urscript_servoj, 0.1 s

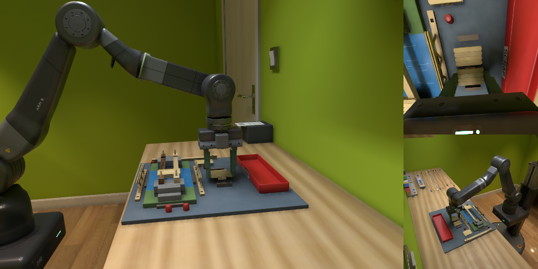R joints -4 44 65 0 71 -86, 650 -27 884, 0 0 -100, 100 0 0, 56. Torso joints 348. Base. Camera 529 -765 1148, 10 97 -21, 99 -11 -4
servoj([-0.0650, 0.7625, 1.1409, 0.0001, 1.2365, -1.5012])
rq_move(125)
set_torso([0.348])
set_base([0.000, 0.000, 0.0000])

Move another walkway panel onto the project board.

servoj([-0.0659, 0.7720, 1.1546, -0.0029, 1.2117, -1.4993])
rq_move(148)
set_base([0.000, 0.000, -0.0002])
